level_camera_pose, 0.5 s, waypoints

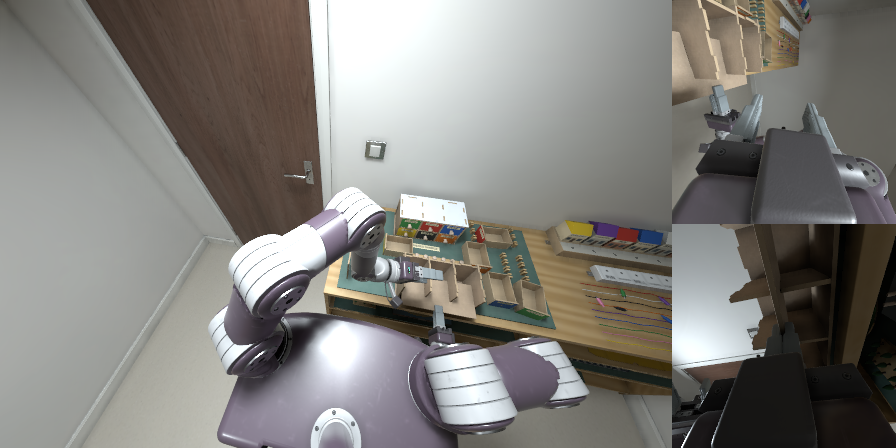R 386 880 244, 19 0 98, -1 100 0, 5. L 286 646 275, 95 31 0, 30 -92 -25, 60. Base. Camera 965, 0 81 59, 100 0 0
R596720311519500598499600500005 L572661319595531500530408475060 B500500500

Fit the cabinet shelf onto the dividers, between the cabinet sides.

R598720322520499598500600501000 L572662319595531500530408475060
